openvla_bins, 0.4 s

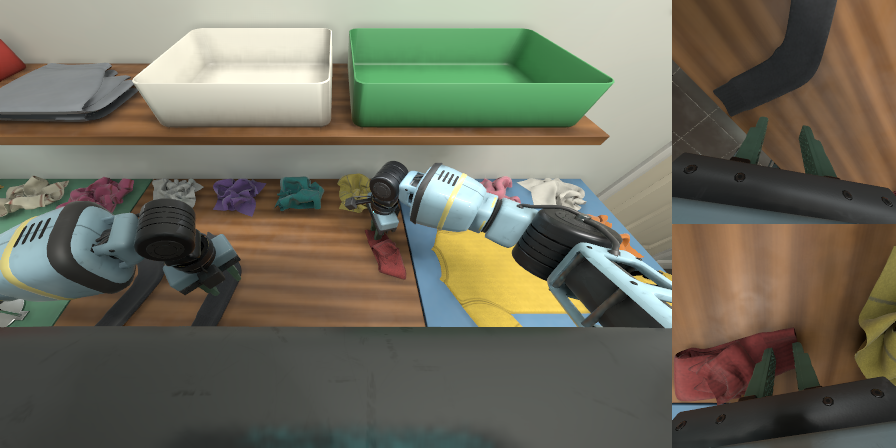R 122 24 678, 0 58 81, -23 -79 56, 23. L -247 130 499, 0 58 81, 76 -53 38, 41. Base. Head 0 54. Camera 1363, 0 -58 -81

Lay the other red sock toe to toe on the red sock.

128 131 132 128 127 127 52 128 128 128 128 128 128 96 128 128 128 128 128
